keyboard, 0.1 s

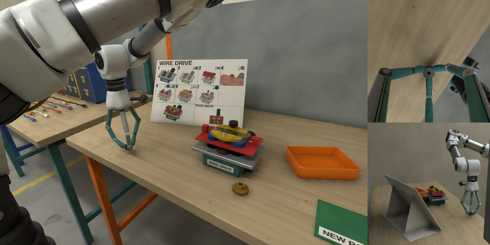R -214 353 584, 0 100 0, -59 0 -81, 22, tips 0 -17 199, 16 8 199, -15 10 199. Base. Camera 1205, -2 42 90, 100 5 0

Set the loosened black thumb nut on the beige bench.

> f3 x15 thumb 0 -2 1 index 2 2 2 middle -3 1 1
